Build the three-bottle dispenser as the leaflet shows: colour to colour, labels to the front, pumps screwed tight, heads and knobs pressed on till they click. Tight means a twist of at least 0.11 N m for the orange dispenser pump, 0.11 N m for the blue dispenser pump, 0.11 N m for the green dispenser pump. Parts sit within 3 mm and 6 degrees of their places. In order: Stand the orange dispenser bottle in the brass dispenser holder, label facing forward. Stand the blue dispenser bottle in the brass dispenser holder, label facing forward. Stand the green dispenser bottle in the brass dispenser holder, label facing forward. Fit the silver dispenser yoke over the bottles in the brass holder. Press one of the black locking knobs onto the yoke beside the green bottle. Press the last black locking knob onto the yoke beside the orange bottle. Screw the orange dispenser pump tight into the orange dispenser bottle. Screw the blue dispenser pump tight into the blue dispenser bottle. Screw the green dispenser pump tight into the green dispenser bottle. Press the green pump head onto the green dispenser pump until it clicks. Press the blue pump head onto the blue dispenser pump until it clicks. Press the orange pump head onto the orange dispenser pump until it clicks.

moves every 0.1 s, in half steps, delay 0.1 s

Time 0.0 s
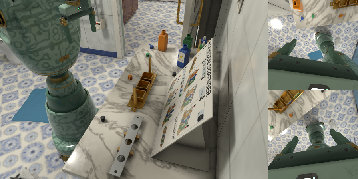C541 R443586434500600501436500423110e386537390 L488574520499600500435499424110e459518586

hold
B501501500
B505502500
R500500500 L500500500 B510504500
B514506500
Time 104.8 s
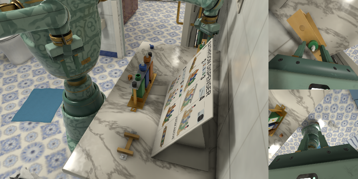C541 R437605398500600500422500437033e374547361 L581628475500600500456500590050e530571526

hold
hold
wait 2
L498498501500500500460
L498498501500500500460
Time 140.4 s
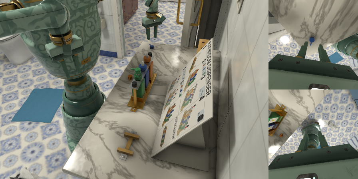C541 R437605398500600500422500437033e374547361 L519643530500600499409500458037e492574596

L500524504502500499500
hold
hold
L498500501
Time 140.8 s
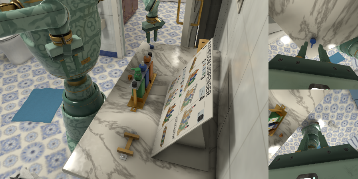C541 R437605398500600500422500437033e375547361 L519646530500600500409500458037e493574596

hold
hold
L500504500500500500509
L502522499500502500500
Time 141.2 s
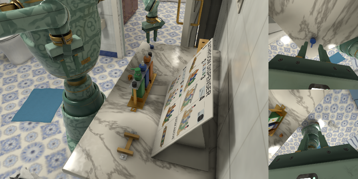C541 R437605398500600500422500437033e375547361 L519647530500600500409500458037e493573596

L504542498e524486486
L504544498500502500500e526484485
L502534499e519490488
L500522500
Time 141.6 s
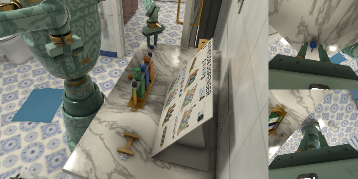C541 R437605398500600500422500437033e375547361 L520655530500600500409500459046e498571593

L498512501
L498506501
hold
hold
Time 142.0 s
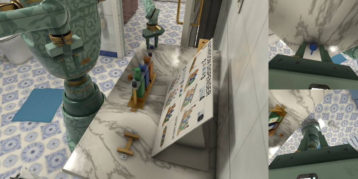C541 R437605398500600500422500437033e375547361 L520657530500600500409500459046e499571592

L500498500
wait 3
L498500501500500500460
L498500501500500500460
L500498500500500500460
L500498500500500500490
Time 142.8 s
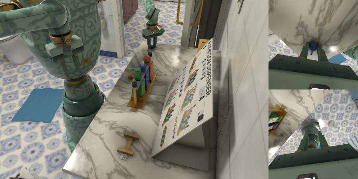C541 R437605398500600500422500437033e375547361 L520657530500600500409500459023e498571592

L500484500500500500490
L499458498500498500490
L497426488500494500500
L493400473500486500500
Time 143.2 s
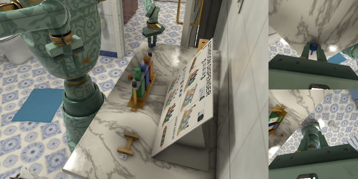C541 R437605398500600500422500437033e375547361 L520648529500600500410500457023e496570594

L491390452500480500500
L489394431500476500500
L484408414501474502500
L481420402501472502500
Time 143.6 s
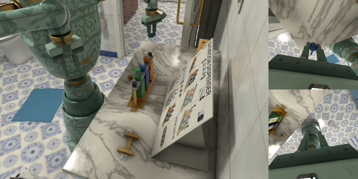C541 R437605398500600500422500437033e375547361 L518628518501600500417500445023e505567587

L481430391500472500500
L480440385498472501500e581454388
L479450381498474501500
L476456380498472501500
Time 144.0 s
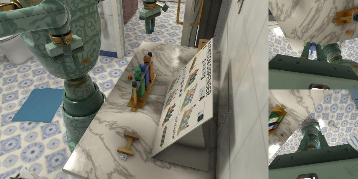C541 R437605398500600500422500437033e375547361 L514614495500600500430500429023e522559564

L474464376498472501500
L476468374497472499500
L476474374497472499500
L476480374498474501500
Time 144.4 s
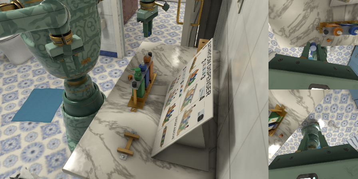C541 R437605398500600500422500437033e375547361 L508606465500600501448501414023e528548535

L476488374498474501500
L475496372497474499500
L478510386497478499500
L483528412496486500500
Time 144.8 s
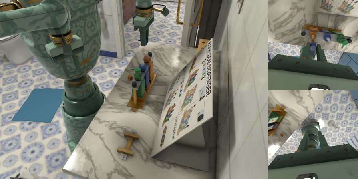C541 R437605398500600500422500437033e375547361 L504605442500600502463502407023e523544508

L490536444
L494532476497498499500
L498520494
hold
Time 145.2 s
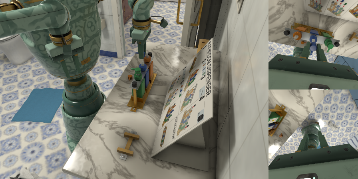C541 R437605398500600500422500437033e375547361 L502612432500600500468500405023e522548501

hold
hold
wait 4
L496510502
L494518502
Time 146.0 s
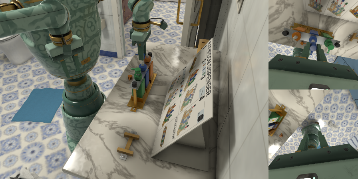C541 R437605398500600500422500437033e375547361 L502613432500600500468500405023e522549501

L499518503
L503512501
L504508500
L504508500
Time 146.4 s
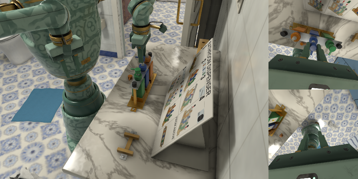C541 R437605398500600500422500437033e375547361 L502616432500600500468500405023e523550501

L500512500
L498514501
L498518501
L498522501
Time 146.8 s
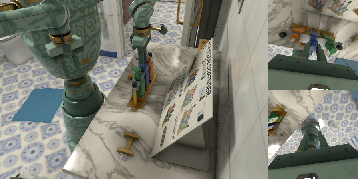C541 R437605398500600500422500437033e375547361 L502618432501600500468500405023e523552500

L499520503
hold
L498504501
L498498501
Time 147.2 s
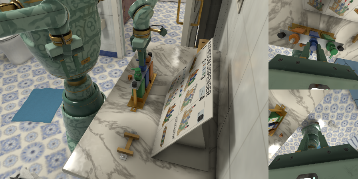C541 R437605398500600500422500437033e375547361 L502619432501600500468500405023e523552500

L498496501
hold
hold
hold
L500496500500500500514
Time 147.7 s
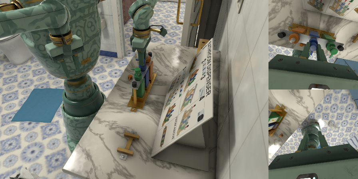C541 R437605398500600500422500437033e375547361 L502619432500600500468500405023e523552500

hold
hold
hold
L499486503
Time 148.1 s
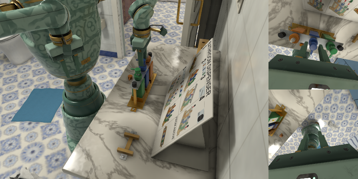C541 R437605398500600500422500437033e375547361 L502619432500600500468500405037e523552500

L499458503
L494444507500518500500
L486452519501550502500e505494517
L478474531503580503500
